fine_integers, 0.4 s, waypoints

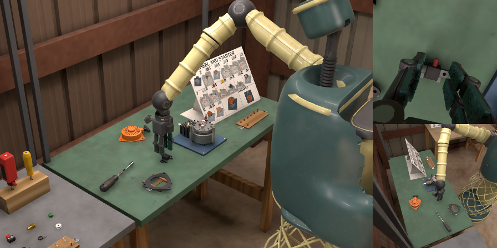R 724 27 57, 0 0 -100, -2 -100 0, 40. Base. Camera -509 1472 1279, 53 -69 -50, -79 -61 0
72446,2692,5704,31409,-331,-17,4001,0,0,0

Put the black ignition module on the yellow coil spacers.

72511,2661,3311,31307,-216,-50,4002,-1,1,-1
